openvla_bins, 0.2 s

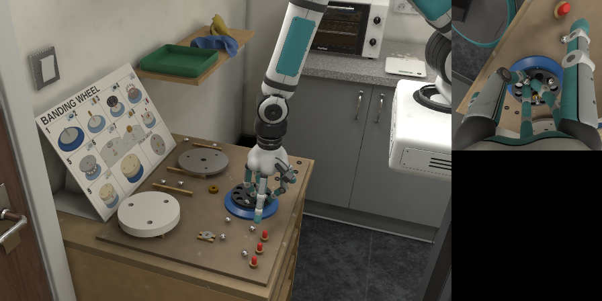R 100 114 1102, -2 86 51, -85 -29 45, 15, tips 0 -15 147, 99 -32 141, 9 12 146, -10 13 146, -98 -32 140. Base. Camera 1562, 2 -86 -51

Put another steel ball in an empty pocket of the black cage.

128 128 128 128 128 128 35 128 125 128 128 128 128 129 130 128 127 130 129 126 128 127 128 128 128
